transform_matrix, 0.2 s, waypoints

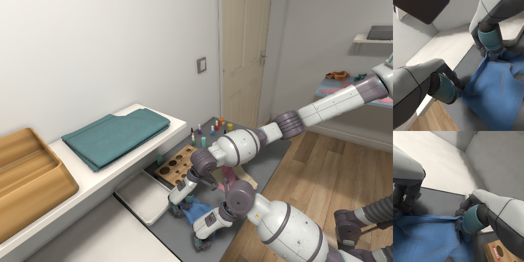R 865 193 28, 0 0 -100, 82 58 0, 0, tips 21 55 151, 32 69 154, 6 67 153. L 738 286 27, 0 0 -100, -81 -59 -1, 0, tips 24 -55 151, 31 -71 156, 6 -59 151. Base. Camera 624 604 755, 27 -78 -57, -96 -27 -9
right matrix: -0.576 0.818 -0.004 0.865 0.818 0.576 -0.001 0.193 0.002 -0.003 -1.000 0.028; gripper: 0.000; thumb: 0.021 0.055 0.151; index: 0.032 0.069 0.154; middle: 0.006 0.067 0.153
left matrix: 0.593 -0.805 0.004 0.738 -0.805 -0.593 0.005 0.286 -0.001 -0.006 -1.000 0.027; gripper: 0.000; thumb: 0.024 -0.055 0.151; index: 0.031 -0.071 0.156; middle: 0.006 -0.059 0.151
base: 0.000 0.000 0.000

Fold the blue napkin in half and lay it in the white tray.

right matrix: -0.575 0.818 -0.004 0.864 0.818 0.575 -0.002 0.193 0.001 -0.004 -1.000 0.024; thumb: 0.026 0.084 0.136; index: 0.029 0.046 0.143; middle: 0.007 0.059 0.149
left matrix: 0.593 -0.805 0.002 0.738 -0.805 -0.593 -0.001 0.286 0.002 -0.001 -1.000 0.025; thumb: 0.026 -0.085 0.136; index: 0.029 -0.043 0.142; middle: 0.006 -0.055 0.148
